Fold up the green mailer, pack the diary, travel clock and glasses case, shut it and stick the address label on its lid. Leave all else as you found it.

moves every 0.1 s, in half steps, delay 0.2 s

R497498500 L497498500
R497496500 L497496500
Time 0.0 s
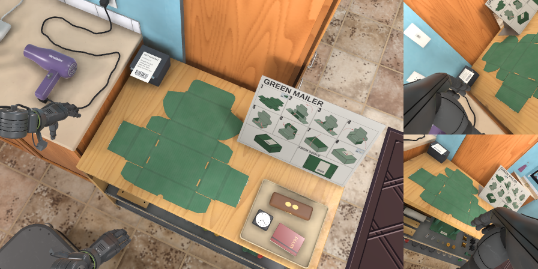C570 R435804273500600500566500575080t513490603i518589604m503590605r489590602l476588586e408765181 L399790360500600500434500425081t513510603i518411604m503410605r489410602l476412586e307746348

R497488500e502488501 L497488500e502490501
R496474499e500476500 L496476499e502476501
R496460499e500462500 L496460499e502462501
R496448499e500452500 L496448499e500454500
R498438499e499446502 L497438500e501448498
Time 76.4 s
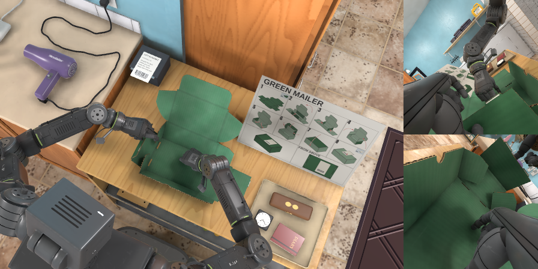C570 R493862350504599510415499553056t514491602i513582605m505536562r492534555l482533550e536805267 L456834364544589489414546522030t513490591i513431591m505463562r492466555l482467550e355799338

L419564535503500512500
L413530533503500512500
L404482531503500510500
Ri502496501 L412436517511496511500
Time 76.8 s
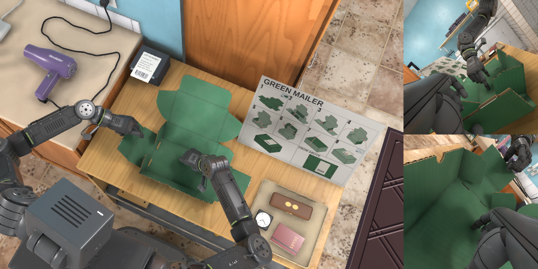C570 R493862350504599510415498553056t514491602i513582605m505536562r492534555l482533550e536805267 L442844371539592491411540522030t513490591i513431591m505463562r492466555l482467550e350797337

Ri502495501 L433414495519492515500
L462426483520492513500
L484454485
hold
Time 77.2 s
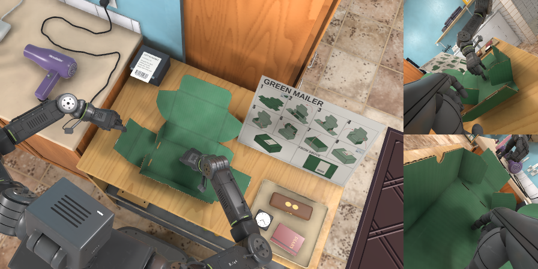C570 R493862350504599510415498553056t514490602i513582605m505536562r492534555l482533550e536805267 L427838374532595497408532522030t513490591i513431591m505463562r492466555l482467550e340788335

hold
Ri503494502
hold
hold
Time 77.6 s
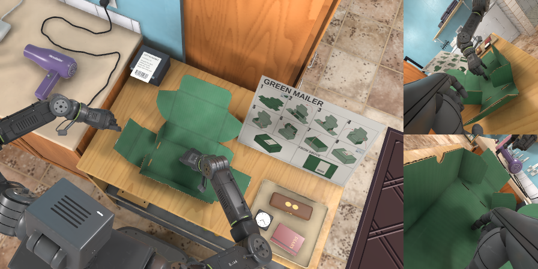C570 R493862350504599510415498553056t514490602i513582605m505536562r492534555l482533550e536805267 L425832373529596503407528522030t513490591i513431591m505463562r492466555l482467550e335783333

R504486495 L539498490503504515500t501504503i500496504
R505450494 L576494478509506530500t500509509i500490511
R508414493i502495501 L606488469513508541500t500512513i500486513
R512396492500502500500t498498501i499506499 L614484465515506542500t501515509i500486507
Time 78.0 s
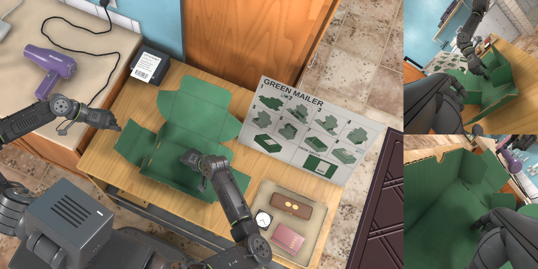C570 R493862349504599510415499553055t514491602i513582606m505536562r492534555l482533550e536805267 L425832372528596503406526523031t513490591i513430592m505463562r492466555l482467550e336783334

R530414478496514505500t497497501i498511497e539462480 L619492462512504530500t500512503
R547440466494528511500i498510497 L627502462t500507500i501497499
R561460459490538515500 L632512462503500505500i500498500
R566470455491542518500t499500500 L632518462
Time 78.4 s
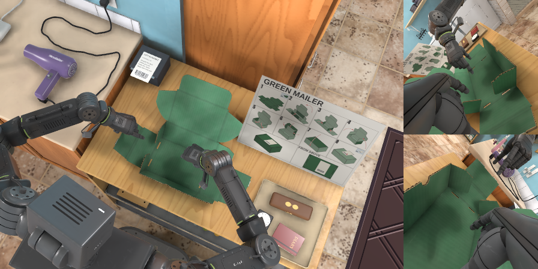C570 R495847348505599509416499555057t514490603i514583606m505536562r492534555l482533550e542800265 L443831367505599509404503528057t514507604i513413604m505463562r492466555l482467550e351788344

R564472454492542517500 L622540462t500501500
R557476453492544517500 L605566463
R544482454493544515500i500503499 L574596471
R533488455496544515500 L542614479
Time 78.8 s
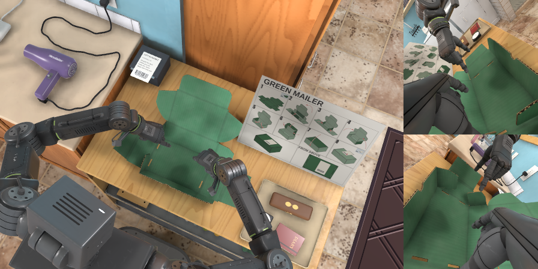C570 R506841341497600504432495573059t513489603i513586605m505536562r492534555l482533550e548795254 L465834361502599510404499528061t513510603i513411604m505463562r492466555l482467550e371796348

R526494454497544513500 L516622490
R522494456497542513500 L504616495
R513496467498530509500 L497594498e512524482
L496566499
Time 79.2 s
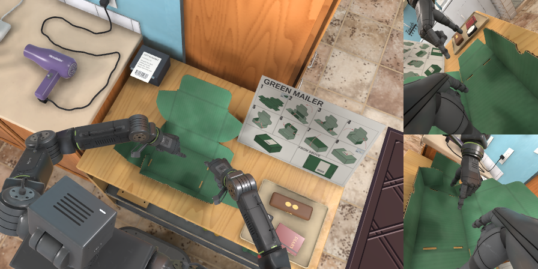C570 R512839333489599503454492588060t513490603i513588604m505536562r492534555l482533550e551790242 L475851358502599510404499528061t513511603i513411604m505463562r492466555l482467550e381804345

L494536501
hold
L494520501
Lt501498501i502501501
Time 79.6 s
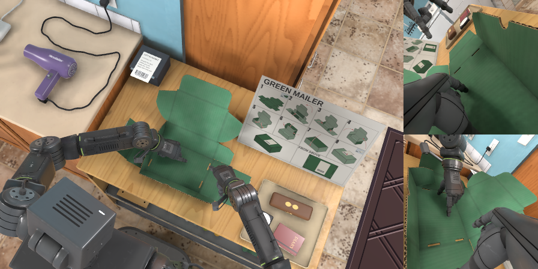C570 R514838329486599504466491594060t513490603i513588604m505536562r492534555l482533550e552788236 L476862357503599510404500528063t512512603i512410603m505463562r492466555l482467550e382807342

hold
Lt501497501
hold
Lt501496501
R500500503 Li502501501
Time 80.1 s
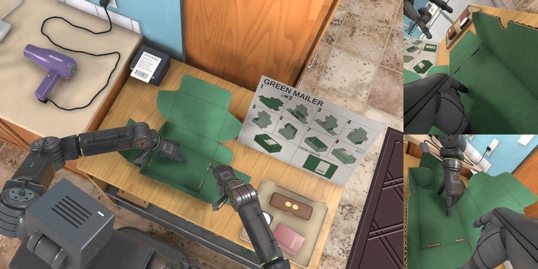C570 R514838329486599504466491594060t513490603i513588604m505536562r492534555l482533550e552788236 L476862357504599511404500528063t512513602i512411604m505463562r492466555l482467550e383807342

Lt501495502
hold
Lt501494502
Li502502501
Lt501494502
